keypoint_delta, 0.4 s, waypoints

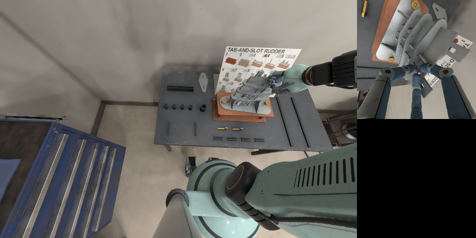R 420 427 341, 2 86 51, 5 -51 86, 15, tips 0 -13 145, 14 9 145, -14 9 146. Base. Camera 1501, 0 93 37, 100 0 0

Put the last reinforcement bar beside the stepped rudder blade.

R499485495500503497500498504t500500500i504500501m499502501 B500500500
